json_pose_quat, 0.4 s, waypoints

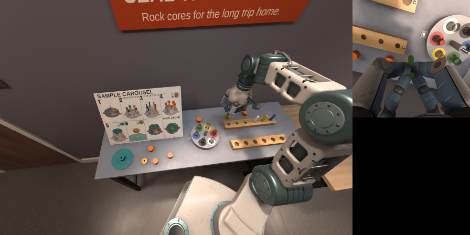R 503 173 181, 0 0 -100, -14 99 0, 8, tips 0 -13 157, 13 0 157, 0 14 157, -14 0 157. Base. Head 31 55. Camera 2 200 714, 49 29 -82, 51 -86 0
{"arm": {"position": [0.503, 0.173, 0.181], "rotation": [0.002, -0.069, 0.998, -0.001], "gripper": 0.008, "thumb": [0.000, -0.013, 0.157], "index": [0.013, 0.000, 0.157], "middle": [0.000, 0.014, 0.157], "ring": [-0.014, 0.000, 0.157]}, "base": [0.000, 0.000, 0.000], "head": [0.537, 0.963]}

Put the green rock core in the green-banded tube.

{"arm": {"position": [0.410, 0.285, 0.161], "rotation": [0.002, -0.198, 0.980, 0.001], "gripper": 0.000, "thumb": [0.000, -0.004, 0.152], "index": [-0.002, 0.000, 0.149], "middle": [0.000, -0.002, 0.149], "ring": [-0.001, 0.000, 0.149]}}
